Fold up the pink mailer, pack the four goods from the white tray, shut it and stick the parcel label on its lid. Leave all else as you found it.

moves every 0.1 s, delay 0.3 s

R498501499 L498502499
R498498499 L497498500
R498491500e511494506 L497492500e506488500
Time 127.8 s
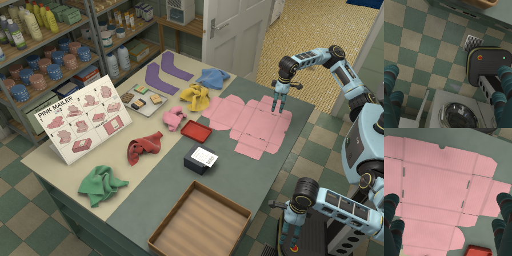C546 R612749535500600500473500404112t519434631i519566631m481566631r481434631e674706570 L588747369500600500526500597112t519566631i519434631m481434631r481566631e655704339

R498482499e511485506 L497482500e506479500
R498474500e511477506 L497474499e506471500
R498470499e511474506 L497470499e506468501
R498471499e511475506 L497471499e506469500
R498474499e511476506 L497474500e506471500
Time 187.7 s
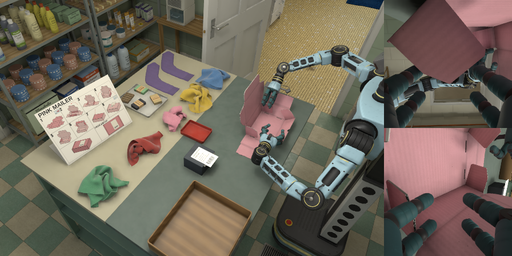C546 R609782568459564435466423445034t519475631i519525631m481525631r481477631e704726605 L608781515551513585414499552058t519537631i519463631m481463631r481537631e627767409

L480505515
Rr500486502 L481508514
Rr500485502 L484511512i500502500
L487513510
Rr500485501 L491513507i500502500
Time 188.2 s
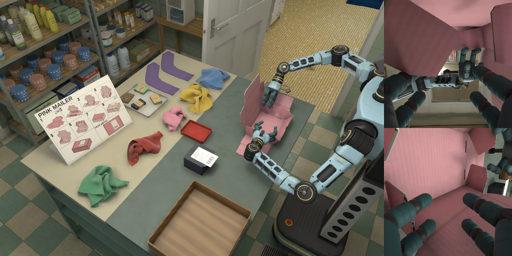C546 R610782568459564435466423445035t519474631i519525631m481525631r481476631e704726605 L601781520551514585415500552059t519537631i519461631m481463631r481537631e622768417

Rt499488501r500485501 L495513505
Rt499489501r500485501 Li500499501
Rr500485501 L497512503t500503500i500497501
Rt500491501 Lt500499500i500500501m500504500r500496500
Rr500485501 Lt501497500i500503500m500505500r500495500
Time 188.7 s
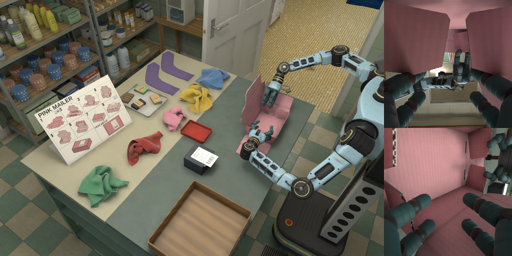C546 R610782567459564435467423445037t518472631i519525631m481525631r481475631e704726605 L598783522551514585414500552050t518534631i519468631m481463631r481537631e621769421

Rt500492501 Lt501494499i500508499m500510499r500490499
Lt501495499i500507498m500512498r500488498
Rt500494501r500484501 Lt501499500i500501500m500508499r500492499
Rt500496501r500483502 Lt501504501i500496501m500502500r500498500
Rt500498501 Lt501506501i500494501m500498501r500503501
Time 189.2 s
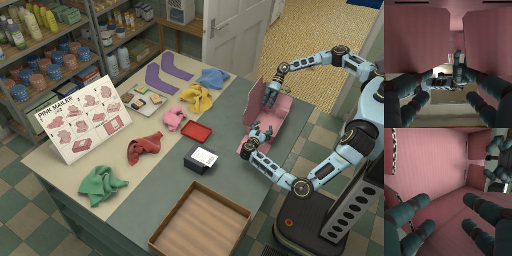C546 R610783568459564435467423445040t518469632i519525631m481525631r481476630e704726605 L598784522551514585414499552030t518524630i519478630m481472630r481528630e621769421

Rt500499501r500482502 Li500493501m500496501r500504501
Rt500499500 Lt500506501i500493501r500504501
Rt500499500r500481502 Lt500506501i500493501m500497500
Rt500500499 Lm500497500r500502500
Rr500480502 Lt501506501r500502500
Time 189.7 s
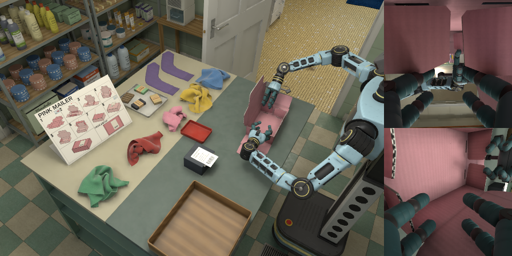C546 R610783568459564435467423445038t519471632i519525631m481525631r481476630e704726605 L598784522551514585414499551033t518525630i519476630m481472631r481528631e621769421

R497510501497499500500t499500500 Li500494501
Rr500479502 Li500494501
Rt500501500 Lr500501500
Rr500478502 Li500494501
R496509499r500477502 Lm500499500
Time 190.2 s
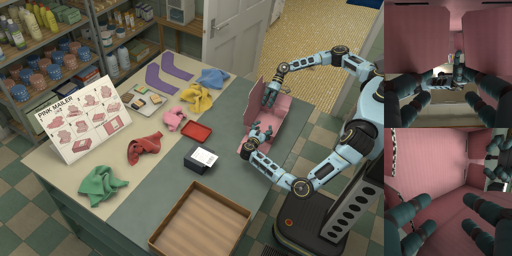C546 R609783568459564435468423445036t518473632i519525631m481525631r481477630e704727605 L598784522551514585414499551035t518526631i519475630m481470631r481530631e621769421

R494509495
R491507490r500476502
R490506486t500501500r500475502
R490502484
R493495486r500477501
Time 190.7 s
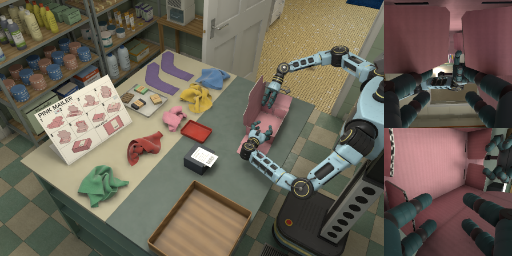C546 R609783567459563435468423445035t518474631i519525631m481525631r481477631e704727605 L598784522551514585414499551035t518526631i519474630m481469631r481531631e621769421

R497486489
R502476493r500488500
R509469501r500509500
R516470512500499499500r500518499
R523475526501499499500r500518499
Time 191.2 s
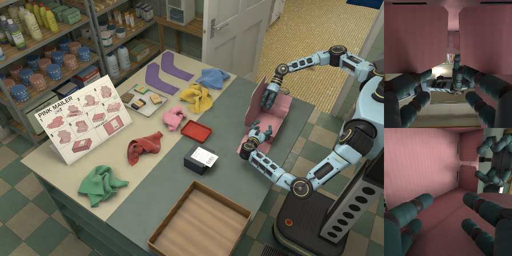C546 R607779562459563434468422446034t518475631i519525631m481525631r481454633e702725605 L597784523551514585414499551036t518525630i519473630m481469631r481531631e621769420

R531481538502499498500
R537487545503500498500r500506499
R542495549503500498500
R544502550503500498500
R544506550503499497500
